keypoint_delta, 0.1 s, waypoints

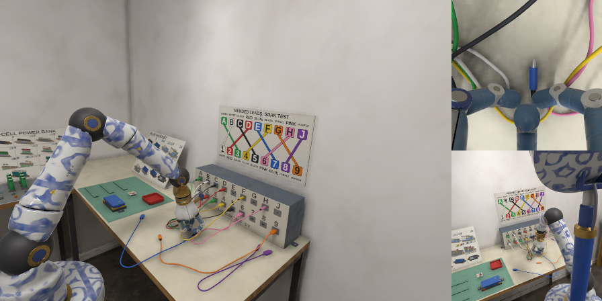R -108 546 825, 16 98 14, 41 6 -91, 18, tips 0 -15 133, 13 8 133, 18 -10 95. Base. Camera 561, 1 24 97, 100 -6 0

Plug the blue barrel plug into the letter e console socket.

R500506498502499498499499507t500500500i500500500m500500500 B500500500
